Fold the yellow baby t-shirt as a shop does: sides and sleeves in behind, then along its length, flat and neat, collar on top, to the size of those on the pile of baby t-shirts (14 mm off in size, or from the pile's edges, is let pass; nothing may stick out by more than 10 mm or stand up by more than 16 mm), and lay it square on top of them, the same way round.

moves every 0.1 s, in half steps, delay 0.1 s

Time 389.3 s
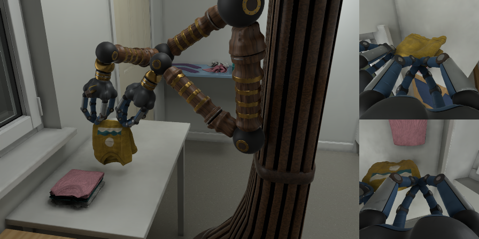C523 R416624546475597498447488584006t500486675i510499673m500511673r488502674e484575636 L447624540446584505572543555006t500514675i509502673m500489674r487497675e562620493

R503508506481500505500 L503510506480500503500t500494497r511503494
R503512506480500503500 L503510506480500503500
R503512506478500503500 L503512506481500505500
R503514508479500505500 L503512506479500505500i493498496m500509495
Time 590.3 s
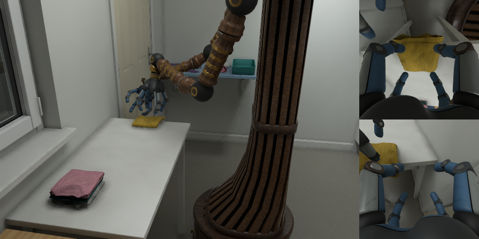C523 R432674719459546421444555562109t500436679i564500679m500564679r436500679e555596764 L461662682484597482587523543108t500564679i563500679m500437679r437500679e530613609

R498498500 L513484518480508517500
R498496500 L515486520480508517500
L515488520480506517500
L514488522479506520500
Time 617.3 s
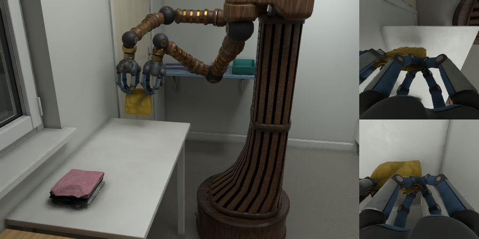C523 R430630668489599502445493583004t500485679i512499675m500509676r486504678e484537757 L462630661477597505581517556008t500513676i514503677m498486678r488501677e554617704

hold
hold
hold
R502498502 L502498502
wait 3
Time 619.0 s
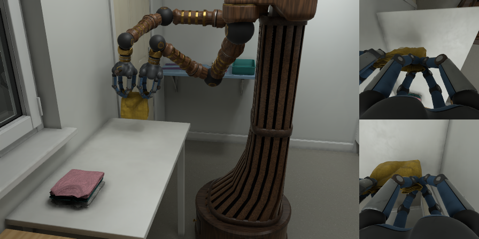C523 R427630650489599502445493583004t500485679i512499675m500509676r486504678e481537738 L458630643477597504581517556008t500513676i514503677m498486678r488501677e550617685

B500559499
L504498497 B500563499
B500566499
B501568499
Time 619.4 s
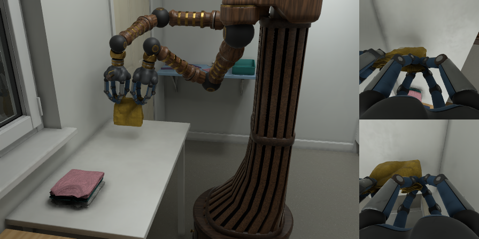C523 R421630625489599502446493584004t500485679i512499675m500509676r486504678e476537714 L453630619477597505582517555008t500513676i514503677m498486678r488501677e546617660

B501569499
B501569499
B501568499
B501567499
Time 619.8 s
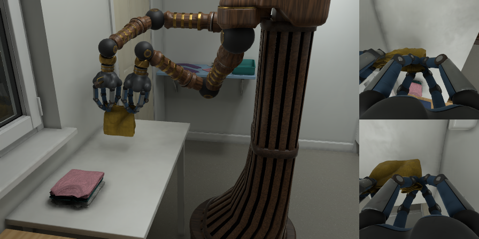C523 R415630596489599502446493584004t500485679i512499675m500509676r486504678e470537685 L447630590477597505582517555008t500513676i514503677m498486678r488501677e540617631

B500564498
B500560499
R502498502500500500500 B500556499
B501551499
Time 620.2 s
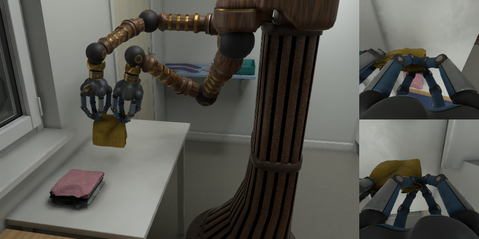C523 R409630569490599502446492584004t500485679i512499675m500509676r486504678e465537657 L441630562477597505582517555008t500513676i514503677m498486678r488501677e534617603

B501545499
R503498504 B500538500
B500531500
B500524499
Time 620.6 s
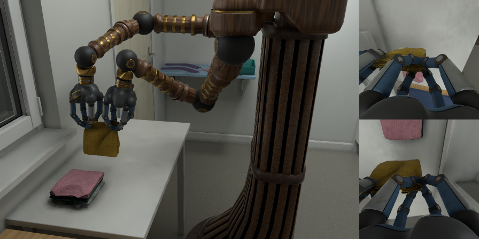C523 R405630549490599502446492584004t500485679i512499675m500509676r486504678e461537638 L436630543477597505582517554008t500513676i514503677m498486678r488501677e530617584

B500517499
B500509500
hold
hold
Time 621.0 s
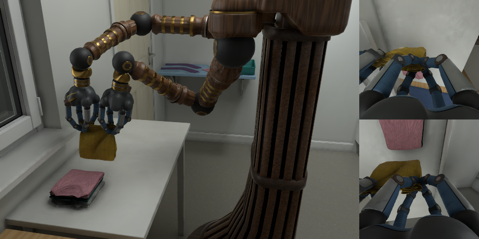C523 R403630542490599502447492584004t500485679i512499675m500509676r486504678e459537630 L435630535477597505582517554008t500513676i514503677m498486678r488501677e528617576

hold
hold
hold
hold
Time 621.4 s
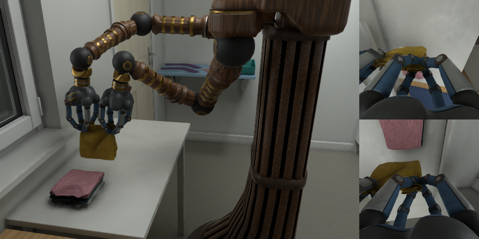C523 R404630543490599502447493584004t500485679i512499675m500509676r486504678e459537630 L435630536477597505582517554008t500513676i514503677m498486678r488501677e528617576

hold
hold
hold
hold
hold
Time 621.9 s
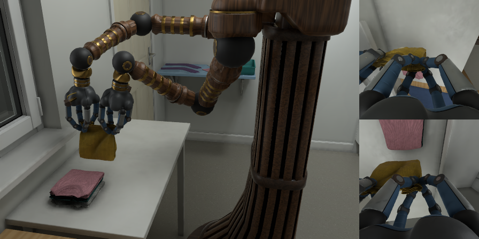C523 R404630542490599502446493584004t500485679i512499675m500509676r486504678e459537630 L435630536477597505582517554008t500513676i514503677m498486678r488501677e528617576

hold
hold
hold
hold
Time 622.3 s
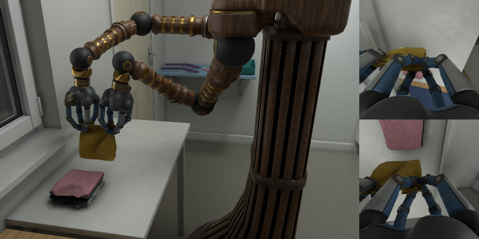C523 R404630542490599502446493584004t500485679i512499675m500509676r486504678e459537630 L435630536477597505582517554008t500513676i514503677m498486678r488501677e528617576

hold
R502498502
R503498506 L503498504 B500501501
R504498510500502500500 L504498510500502500500 B500501503
R504498513 L504498513 B501502505
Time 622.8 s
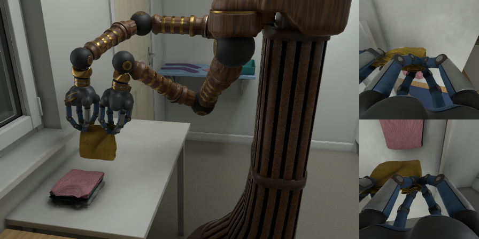C523 R404630543490599502447493584004t500485679i512499675m500509676r486504678e459537631 L435630536477597505582517554008t500513676i514503677m498486678r488501677e528617576

R505498519500502500500 L503500518500502500500 B501503507
R505500528500504500500 L504500524500504500500 B501505508
R505500534 L506498527500504500500 B501505510
R507498535502504500500e506496527 L507498531502504500500 B502506512
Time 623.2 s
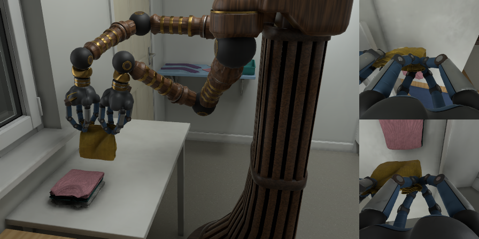C523 R404630543490599502447493584004t500485679i512499675m500509676r486504678e458537632 L435630536477597505582517554008t500513676i514503677m498486678r488501677e530617574

R508498541502506500500e509492533 L505498536502506500500 B502506513
R506498548500506500500e509494539 L505498540500506500500 B502507514
R507498554500506500500e512496547 L508498545500506500500 B502508516
R510498555500506500500e511500545 L510498549500506502500 B502509517
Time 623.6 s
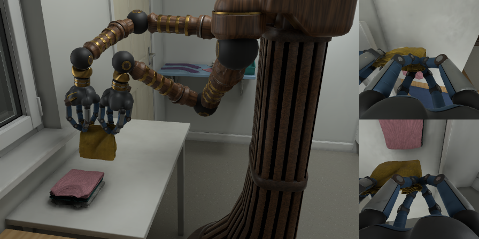C523 R403630543490599502447493584004t500485679i512499675m500509676r486504678e455535633 L435630536477597505582517554008t500513676i514503677m498486678r488501677e531616572

R510500557502508500500e513502547 L509500549500508502500 B502509518
R510498563502508500500e514496549 L509498553502508500500 B502510519
R511498567500508500500e518496559 L508498558502508500500 B502510521
R510500570500508500500e520496559 L510498560500508500500 B502511521
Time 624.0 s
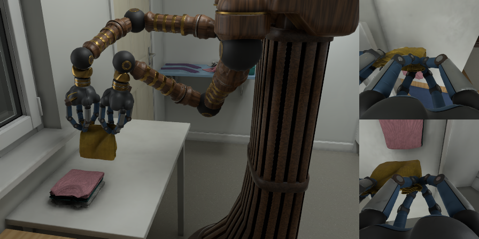C523 R404630543489599502447492584004t500485679i512499675m500509676r486504678e452534634 L435630536477597505582517554008t500513676i514503677m498486678r488501677e534615567

R511500572500510500500e520494557 L511500560500510500500 B503511522
R512498574502510500500e522494557 L510498562502510500500 B503511523
R511498574502508498500e525494562 L509498564502510500500 B503511524
R511498576500510498500e525492560 L509498568502510500500 B503512523
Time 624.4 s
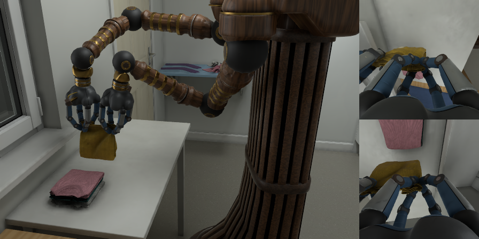C523 R404630543489599502446492584004t500485679i512499675m500509676r486504678e448532635 L435630536477597505582517554008t500513676i514503677m498486678r488501677e537614562

R514498578500510500500 L510498566502510500500 B503512523
R513498579502510500500 L511498567500510500500 B502512524
R513498577502510500500e528496560 L512498567500510502500 B502512525
R514498575502510500500e531494563 L513498567502510502500 B503512524
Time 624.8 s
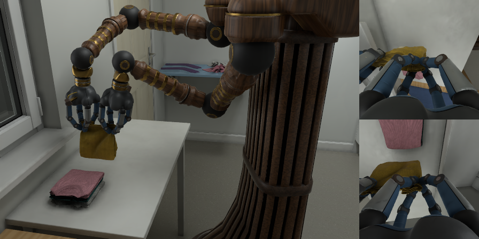C523 R404630543489599502447493584004t500485679i512499675m500509676r486504678e446530635 L435630537477597504582517554008t500513676i514503677m498486678r488501677e539612557

R512498576500508500500e532490560 L512498565502510500500 B503512524
R509500576500508498500 L508500565502510500500 B503512524
R512498574502510498500 L509498564500508500500e516486514 B503512523
R513498573502510500500 L511498560500508500500e516484515 B503511522
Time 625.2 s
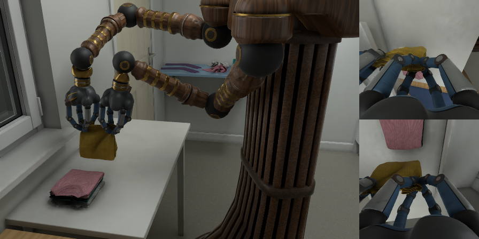C523 R404630543490599502446493584004t500485679i512499675m500509676r486504678e444528635 L435630536476597505582517554008t500513676i514503677m498486678r488501677e542611551

R512498571500508500500 L510498559502510500500 B502511522
R512498567500508500500 L509498557502508500500 B502510521
R511498564502508500500e532492550 L511498555500508500500 B502510520
R509498559502508500500e530488542 L509498551500508500500 B503509519
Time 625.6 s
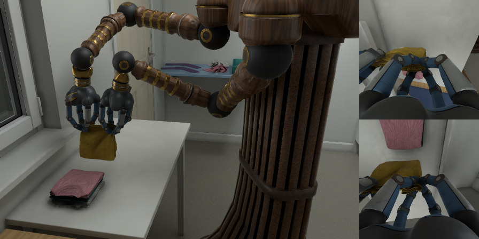C523 R404630543489599502446493584004t500485679i512499675m500509676r486504678e444527635 L435630536477597505582517555008t500513676i514503677m498486678r488501677e544608547

R507498555500508500500e528494538 L507498547502508500500 B502509517
R509500552500506498500e527496538 L507498545502506500500 B502508516
R510498548501506498500 L509498542502506501500 B502508515
R508496544502506501500 L508498538500506500500 B502507514
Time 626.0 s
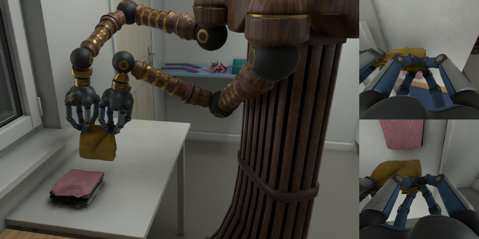C523 R404630543490599502446493584004t500485679i512499675m500509676r486504678e445524633 L435630536477597505582517555008t500513676i514503677m498486678r488501677e545607543

R506498537502504501500 L505498533500504500500 B501506512
R507498531500504500500 L506496529501504502500 B501505511
R505498529500504500500 L507498525501504503500 B501504509
R505498523 L506498519500504500500 B501503507
